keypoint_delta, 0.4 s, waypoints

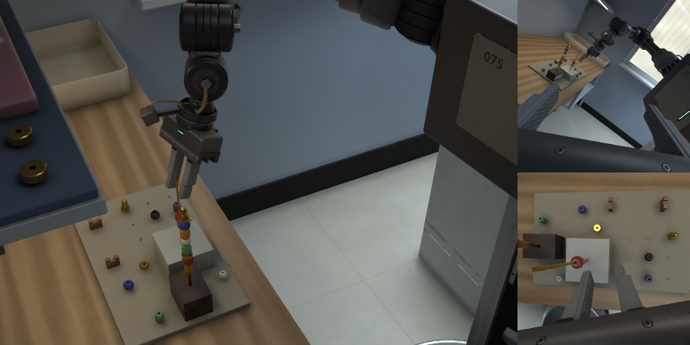R -142 826 958, -26 93 -25, -64 2 77, 28. L 324 637 539, -63 12 77, 70 -34 63, 110. Camera 972, 0 64 77, 100 0 0

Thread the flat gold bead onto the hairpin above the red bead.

R412502500528514534549515537 L500500500499500500499500500
